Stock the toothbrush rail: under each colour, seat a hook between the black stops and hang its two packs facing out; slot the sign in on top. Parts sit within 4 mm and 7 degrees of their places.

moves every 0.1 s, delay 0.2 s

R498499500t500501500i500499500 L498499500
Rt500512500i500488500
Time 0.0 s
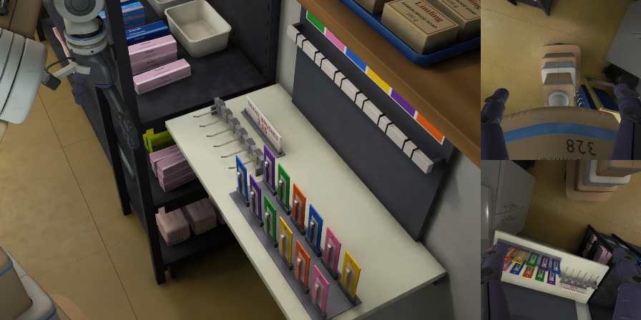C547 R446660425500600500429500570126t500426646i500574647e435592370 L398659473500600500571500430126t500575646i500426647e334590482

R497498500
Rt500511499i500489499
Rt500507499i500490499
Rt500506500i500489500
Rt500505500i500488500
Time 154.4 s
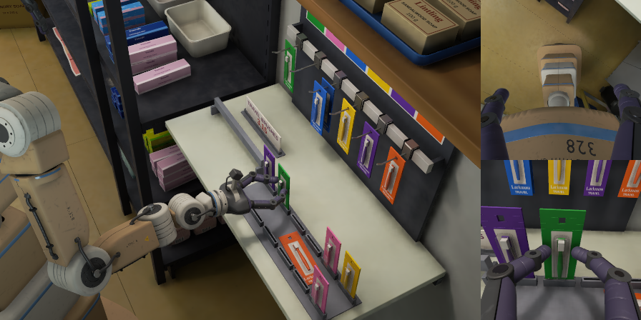C547 R524756470587518546546500411022t500481646i500520647e426730397 L383671514500600500589500455126t500575646i500426647e318601502

Rt500501500i500499500
Rt500503498i500494498
hold
Rt500506498i500492498
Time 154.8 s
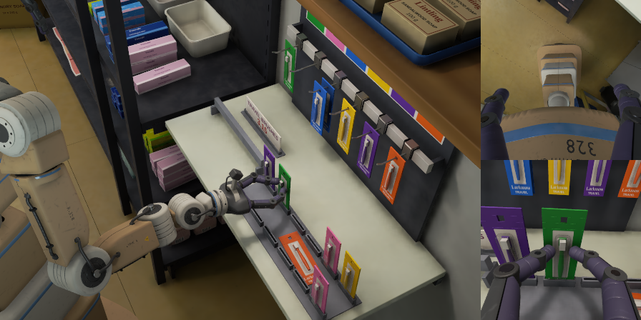C547 R524756470587518546546500411016t500485647i500518647e426730397 L383671514500600500589500455126t500575646i500426647e319601502

Ri500493498
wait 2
R499492499
R499484500
R500474501
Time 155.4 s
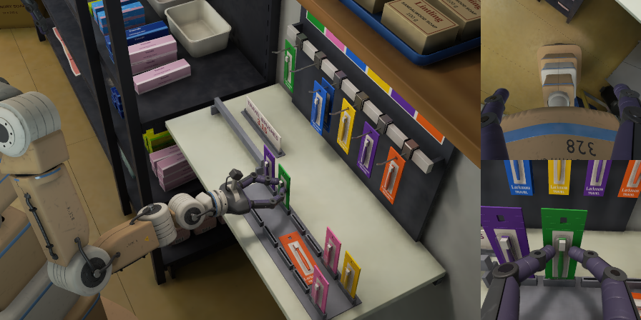C547 R524756470587518546546500411015t500485646i500517647e426730397 L383671514500600500589500455126t500575646i500426647e319601502

R502465502
R506456503e516492492
R508449505e522490494
R508445507e524490498
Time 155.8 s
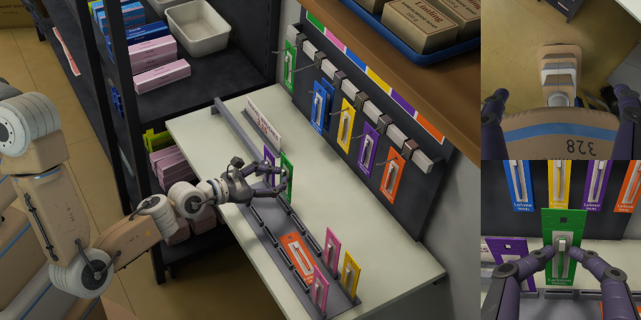C547 R525744470587518546546500411015t500485646i500517647e428728395 L383671514500600500589500455126t500575646i500426647e319601502

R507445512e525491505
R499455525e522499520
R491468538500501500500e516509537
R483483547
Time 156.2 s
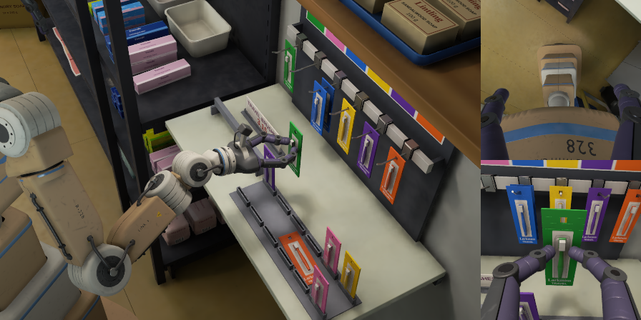C547 R529723475587518546546500411015t500485646i500517647e437724394 L383671514500600500589500455126t500575646i500426647e318601502

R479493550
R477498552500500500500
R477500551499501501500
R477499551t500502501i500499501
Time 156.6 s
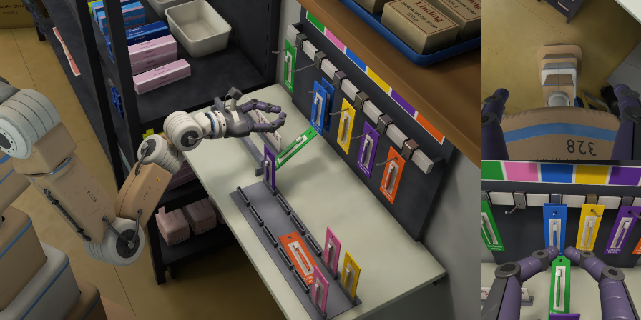C547 R523717495587519545546500411005t500490645i500511645e440730413 L383671514500600500589500455126t500575646i500426647e318601502

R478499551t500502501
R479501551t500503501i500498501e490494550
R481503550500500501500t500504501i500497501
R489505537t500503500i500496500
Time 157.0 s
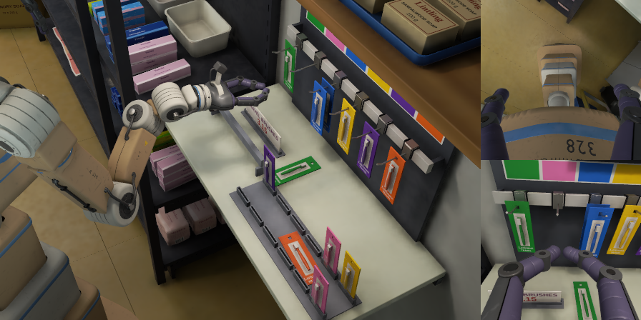C547 R514718516588520544545500411002t500492646i500510646e434733438 L383671514500600500589500455126t500575646i500426647e318601502

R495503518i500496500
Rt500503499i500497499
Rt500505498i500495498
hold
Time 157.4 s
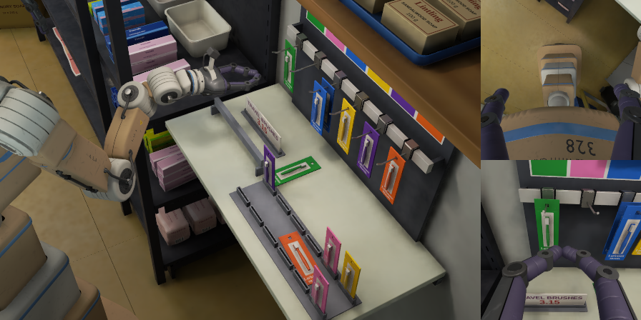C547 R511720529588521544544500410000t500494646i500508647e431730452 L383671514500600500589500455126t500575646i500426647e319601502

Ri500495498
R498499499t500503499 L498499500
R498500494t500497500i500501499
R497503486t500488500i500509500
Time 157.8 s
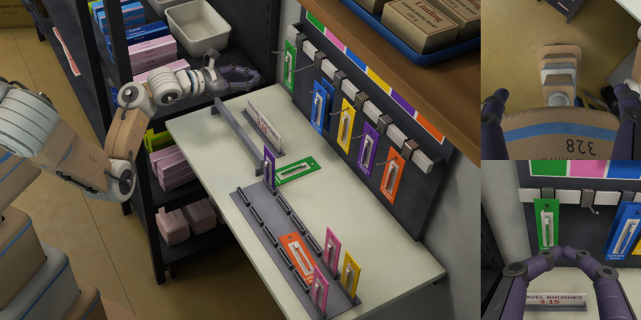C547 R511720529587521544545500411000t500495646i500508647e431730452 L383671514500600500589500455126t500575646i500426647e318601502

R497508476t500483500i500514500
R496513467500500499500
R495516459
R495518454501499498500
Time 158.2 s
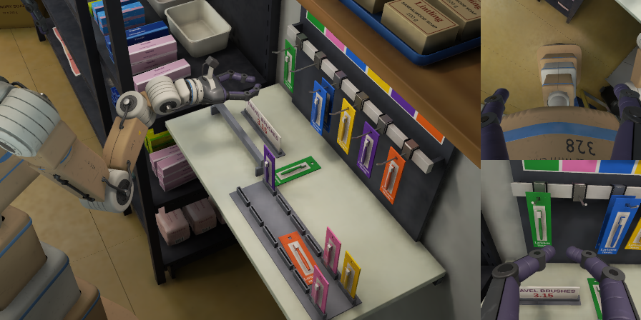C547 R510723522587521544545501411018t500482646i500517647e430732446 L383671514500600500589500455126t500575646i500426647e319601502

R495518454e498504445
R495519454e498499446
R495519453500500499500e497495447
R496520455
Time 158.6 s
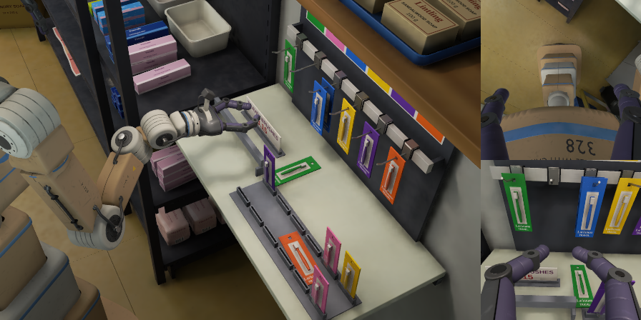C547 R508731504587519545546500411028t500477646i500522647e428735426 L383671513500600500589500455126t500575646i500426647e319601502

R498524458500500499500
R500528466
R502532477500500499500
R504530489
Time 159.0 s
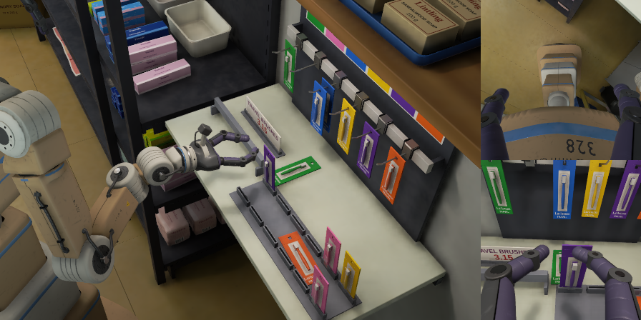C547 R507741486587518545546500411028t500477646i500522647e426732404 L383671514500600500589500455126t500575646i500426647e319601502

R504522496
R503513499
hold
R499500500
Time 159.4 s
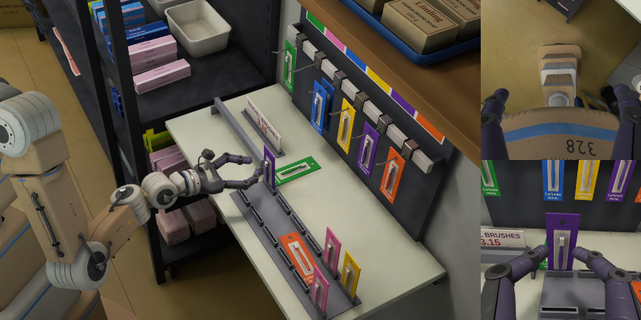C547 R509753481587517545546500411028t500477646i500522647e425731400 L383671514500600500589500455126t500575646i500426647e319601502

hold
hold
R503501502
R508503504
R511503505
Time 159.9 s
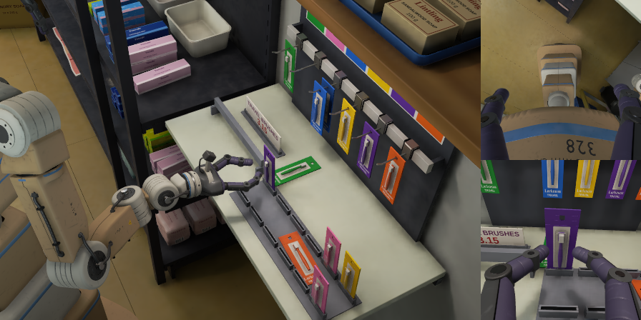C547 R509754481587518545546500411028t500477646i500522647e425731400 L383671514500600500589500455126t500575646i500426647e319601502

R511502506
R510500506
R507499504e510499506
R504498502
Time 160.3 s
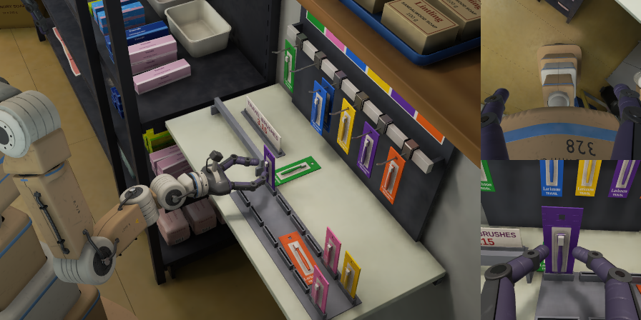C547 R514756484587517545546500411028t500477646i500522647e428732404 L383671514500600500589500455126t500575646i500426647e319601502

hold
hold
Rt500506500i500495500
hold
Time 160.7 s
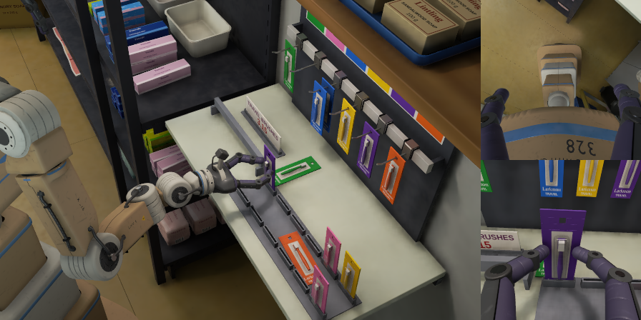C547 R516756485587518545546500411028t500477646i500522647e430731405 L383671514500600500589500455126t500575646i500426647e319601502

Rt500506500i500495500
Rt500506500i500494500
Rt500506500i500494500
Rt500502499i500497499
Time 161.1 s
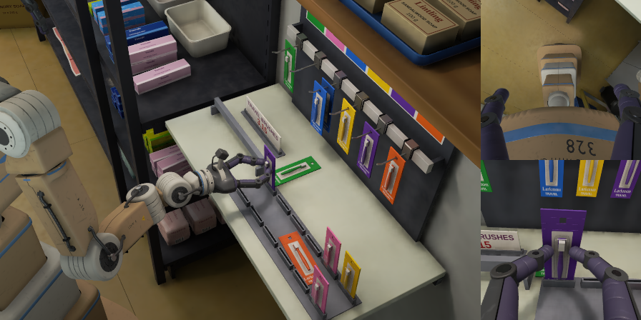C547 R516756485587518545546500411018t500483647i500518647e430731405 L383671514500600500589500455126t500575646i500426647e319601502

Rt500503498i500494497
hold
Rt500506498i500492498
Ri500493498
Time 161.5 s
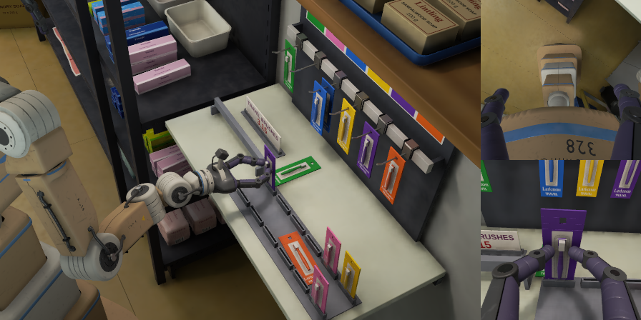C547 R516756485587518545546500411016t500484647i500516647e430731405 L383671514500600500589500455126t500575646i500426647e319601502

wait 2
R498493499
R498487499
R498478500
R499471499
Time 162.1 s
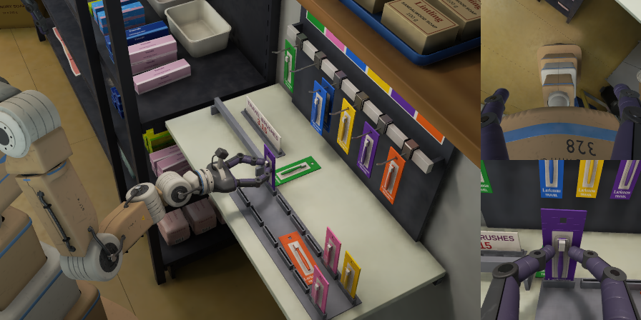C547 R516754485587518545546500411015t500485646i500516647e430731405 L383671514500600500589500455126t500575646i500426647e319601502

R502462497
R508458493500500500500
R519463484e523484483
R529472476500501501500e528477477
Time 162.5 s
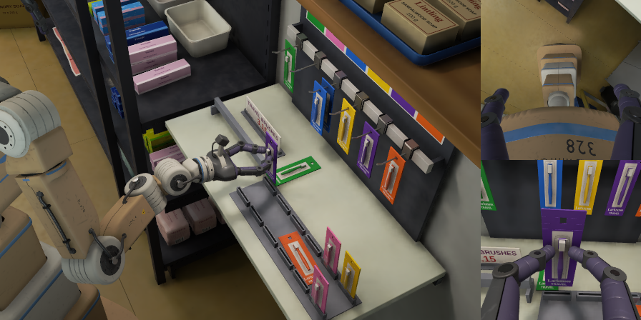C547 R517742484587518545546500411015t500485646i500516647e432730402 L383671514500600500589500455126t500575646i500426647e319601502

R535479471
R536482469500501501500
R536482469499501501500
R535482470
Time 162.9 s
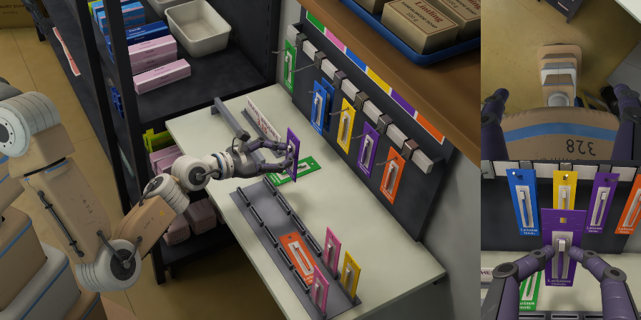C547 R530732474588519544545500411015t500485646i500516647e441721393 L383671514500600500589500455126t500575646i500426647e319601502

R534483474499500501500e519474487
R531487480e518478493
R523491490500501501500
R514495498
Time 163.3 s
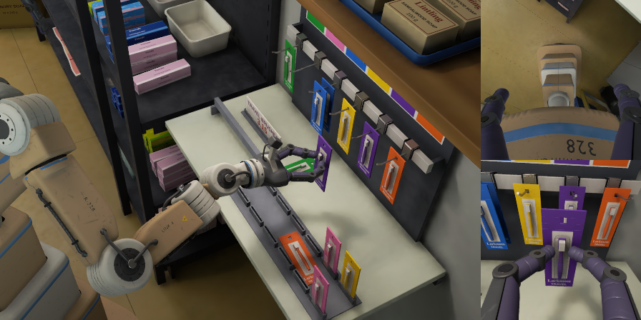C547 R545725463587521544545500411015t500485646i500516647e449711385 L383671514500600500589500455126t500575646i500426647e318601502

R505496501
hold
hold
hold
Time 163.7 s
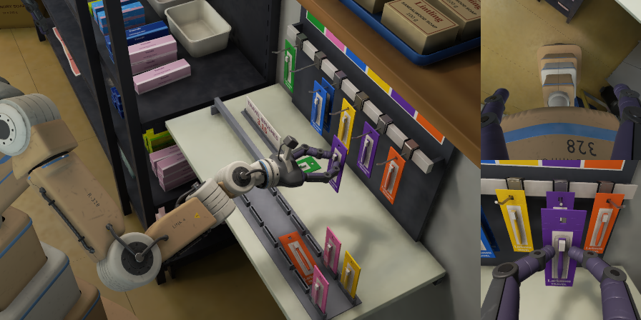C547 R551724462588522543544500410015t500485646i500516647e453707386 L383671514500600500589500455126t500575646i500426647e318601503

R499498500
hold
R500497501500499500500
R502495502499498500500
R505494504
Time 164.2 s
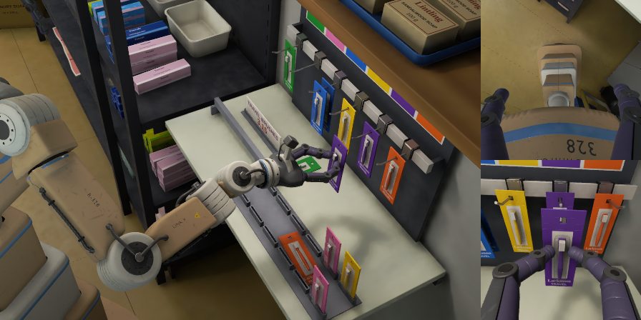C547 R551724462588521543544500410015t500485646i500516647e453707386 L383671514500600500589500455126t500575646i500426647e318601502

R508494506
R509496506
R509496505
R507497504
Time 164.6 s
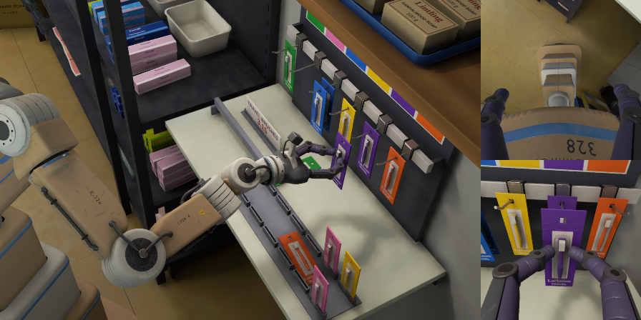C547 R554723464587522544546499411015t500485646i500516647e457706388 L383671514500600500589500455126t500575646i500426647e318601502

R505497503
R505498503
R505500504
R505501504
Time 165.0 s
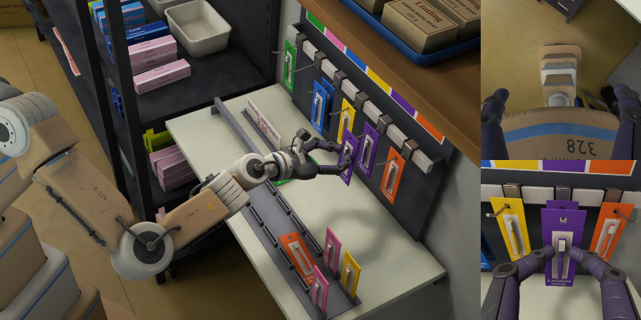C547 R557722465587522544545500411015t500485646i500516647e458706390 L383671514500600500589500455126t500575646i500426647e318601502

R505501503e507497506
R507501503e508496507
R509499505e508498511
R509498505
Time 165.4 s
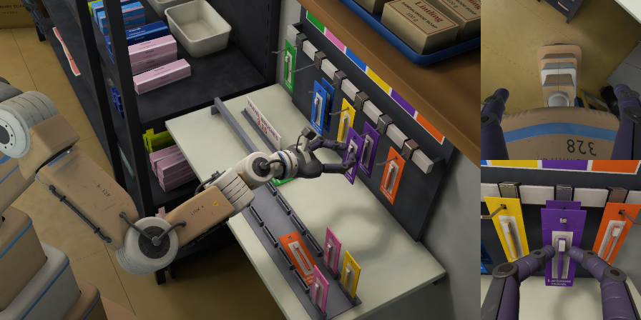C547 R560723467587522544546499411015t500485646i500516647e461705393 L383671514500600500589500455126t500575646i500426647e318601502

R507499504
R504499502
R501498501
R499498500
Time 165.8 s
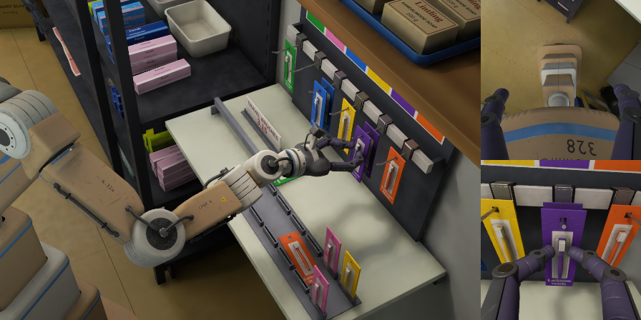C547 R565724469587522544546500411015t500485646i500516647e463705397 L383671514500600500589500455126t500575646i500426647e318601502

hold
hold
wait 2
R497498499
hold
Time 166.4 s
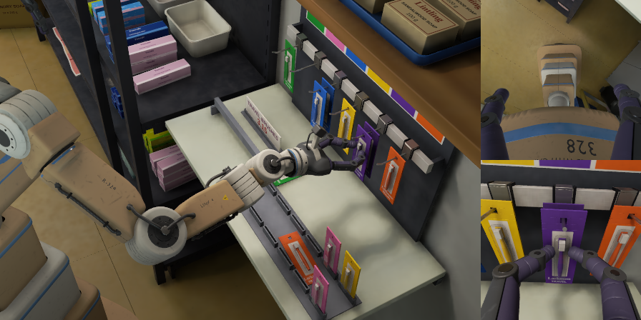C547 R565724470587522544546499411015t500485646i500516647e464705398 L383671514500600500589500455126t500575646i500426647e318601502

hold
hold
R498499500
R498500500t500504499i500494498
R498500499t500501500i500498500
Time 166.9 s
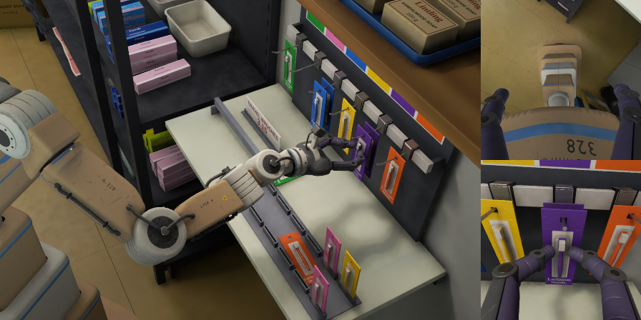C547 R565724470587522544546500411015t500485646i500516647e464705398 L383671514500600500589500455126t500575646i500426647e318601502

Rt500499500i500501500
Rt500497500i500503500
Rt500495500i500505500
Rt500493499i500506499
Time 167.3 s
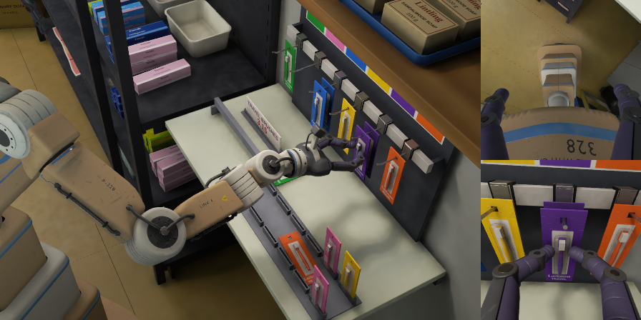C547 R565725470587522544546500411017t500484647i500518647e463705398 L383671514500600500589500455126t500575646i500426647e318601502

Rt500495499i500504499
Ri500501499
hold
hold
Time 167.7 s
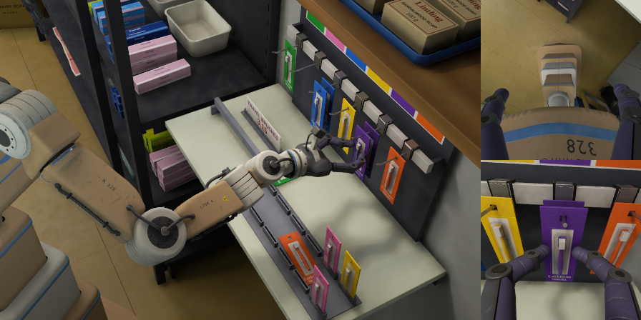C547 R565725469587522544546500411028t500478646i500522647e463705398 L383671514500600500589500455126t500575646i500426647e318601502

R493498496
R486499492t500503499i500495499
R474502485499500500500t500502500i500498500
R467504480496501500500t500503499i500496499
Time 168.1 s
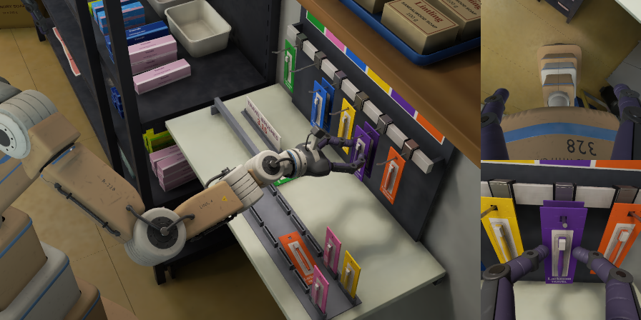C547 R564725469587522544546500411029t500477646i500522646e463705397 L383671514500600500589500455126t500575646i500426647e318601502

R472507480490503501500t500499501i500501501e488496479
R484509484485505502500t500502499i500496499e499491489
R493511488483505502500t500498501i500501501e506490498
R497512490482505502500t500500501
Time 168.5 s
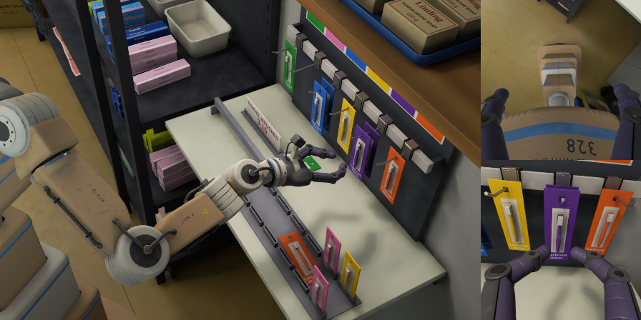C547 R553727462587526541544494411023t500479645i500519646e456705388 L383670513500600500589500455126t500575646i500426647e318601502

R497512490482505503500
R496512490482504505500
R496511491482503506500i500501500
R496511491482502507500e511493508
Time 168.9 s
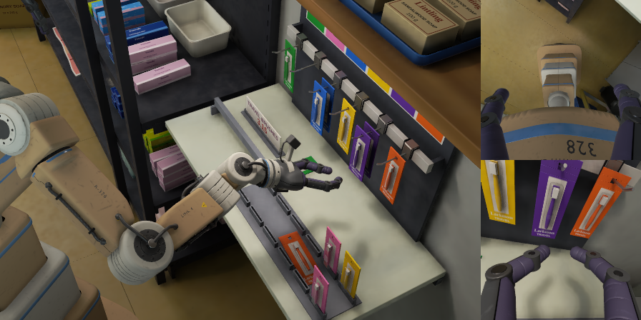C547 R552733457589538527538472412024t500479646i500520647e459702387 L383671514500600500589500455126t500575646i500426647e318601503

R497512491482501507500
R497511491483501508500
R496512491483500509500
R494512492484498510500
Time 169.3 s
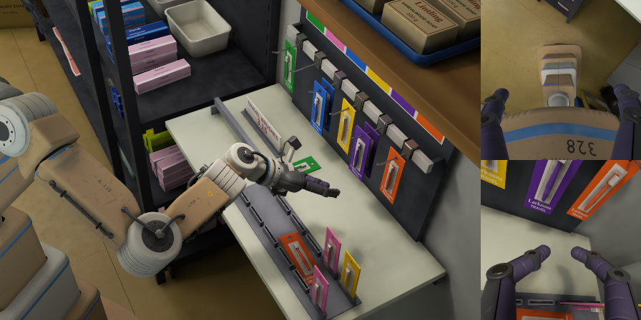C547 R551739453585551513539454420025t500479647i500520647e463699390 L383671514500600500589500455126t500575646i500426647e318601502

R494511493485497511500
R494511493485497511500e507507521
R494512493485496512500e508505522
R494511493485495512500
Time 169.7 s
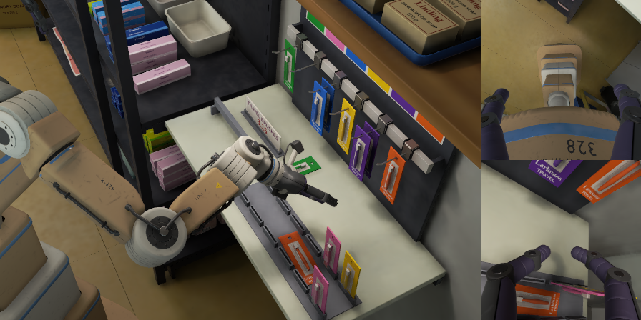C547 R549745450577563501548443433025t500479647i500520647e464702396 L383671514500600500589500455126t500575646i500426647e318601502

R493510495487494512500
R492510495488493513500
R492508495488492513500
R492508495488491513500
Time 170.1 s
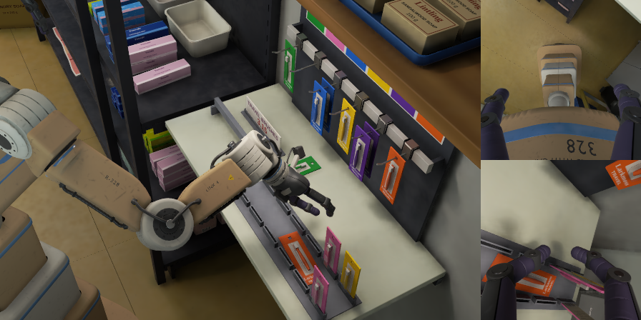C547 R547751447566575492562440450025t500479647i500520647e467704405 L383671514500600500589500455126t500575646i500426647e318601502

R492509496489491513500
R492508496490491513500
R491507496491490513500
R491506495492488513500
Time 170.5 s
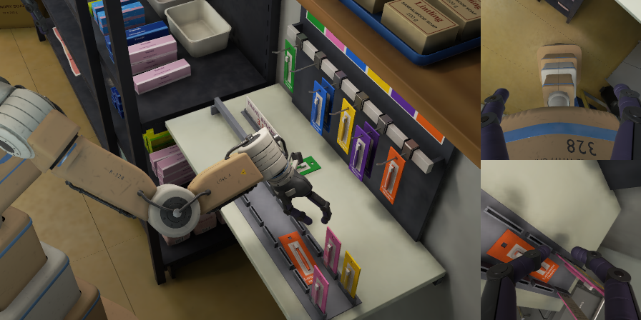C547 R544756445553584486578446468025t500479647i500520647e470704413 L383671514500600500589500455126t500575646i500426647e318601502

R491506496492488512500
R492506496493488512500
R492506496493488513500
R493505496493488512500
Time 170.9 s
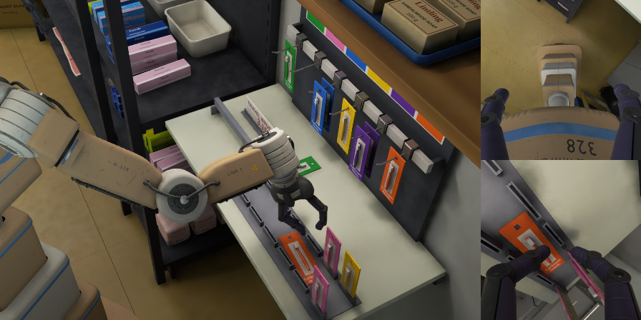C547 R541760444539590483590459488025t500479647i500520647e473700418 L383671514500600500589500455126t500575646i500426647e318601502

R493504497494487511500
R493504497495486511500
R493504497496485511500
R493504498496485511500
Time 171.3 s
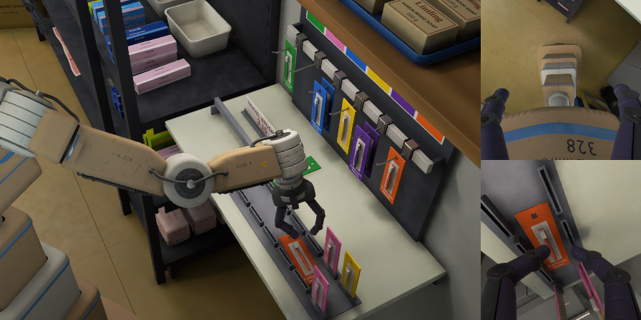C547 R538763442526594480597475508025t500479647i500520647e476696424 L383671514500600500589500455126t500575646i500426647e318601502

R493503498496486511500
R493503498496488510500
R494501498497491507500
R496500499498494504500
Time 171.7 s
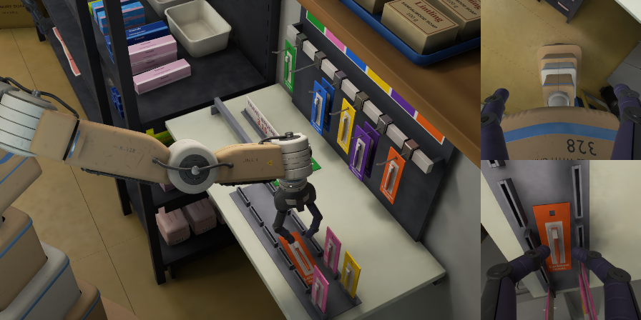C547 R536766442515597479595492529025t500479647i500520647e478691429 L383671514500600500589500455126t500575646i500426647e318601502

R497499499
hold
hold
hold
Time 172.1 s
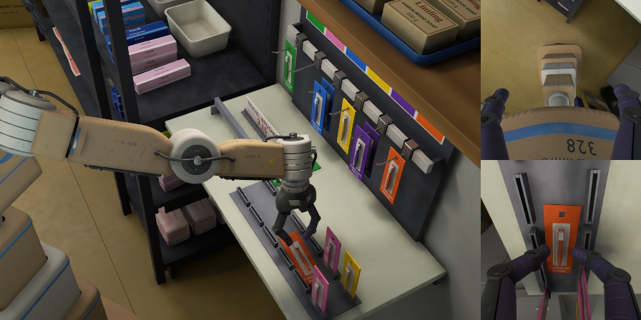C547 R535767441510597477592500538025t500479647i500520647e479689432 L383671514500600500589500455126t500575646i500426647e318601502

hold
hold
R497497500
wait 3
R497503498t500502500i500498500
R498508497
R498511497
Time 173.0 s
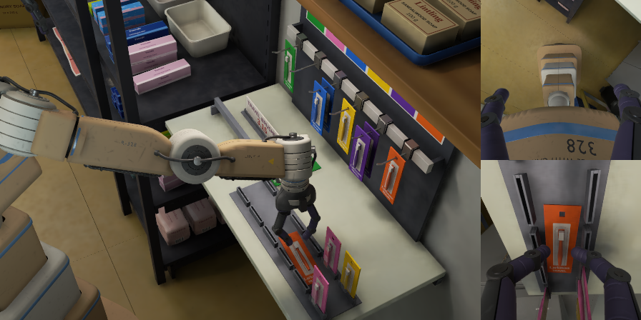C547 R535767441510597477592500538025t500479647i500520647e479689432 L383671514500600500589500455126t500575646i500426647e318601502

R498511497499499500500
R498509498
R498506498
R498502498
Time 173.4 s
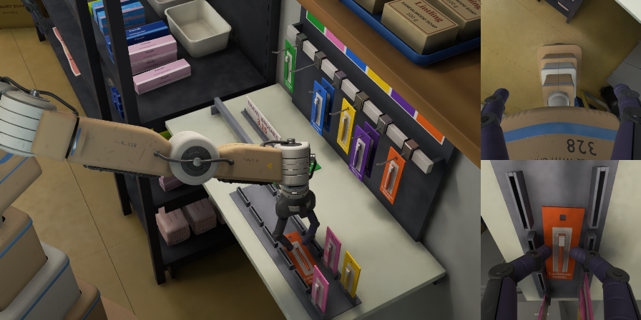C547 R535772440509597476592500538021t500481646i500519647e478690432 L383671514500600500589500455126t500575646i500426647e318601502

Ri500502500
hold
Rt500506500i500497501
Ri500497501
